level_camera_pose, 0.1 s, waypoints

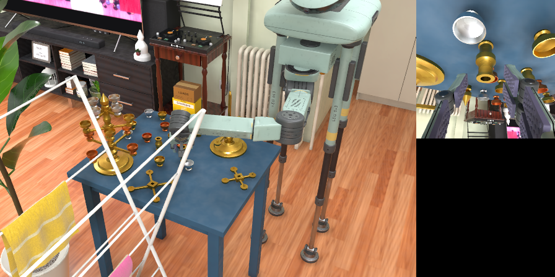R -97 954 1372, -2 80 60, -100 0 -3, 49. Base. Camera 1044, 0 56 83, 100 0 0
R476739593498580560400500497049 B500500500

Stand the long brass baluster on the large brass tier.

R476740593497580560400500496049 B501500500
